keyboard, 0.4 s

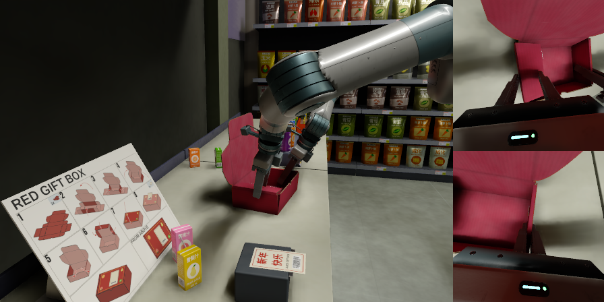R 212 467 1259, -43 88 21, 44 0 90, 9. L 107 419 1053, -10 92 39, 42 -32 85, 52. Base. Camera 499, 0 27 96, 100 1 0

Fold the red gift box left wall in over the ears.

R> x9 L> d3 f24 s5 k8 q2 j14 x19
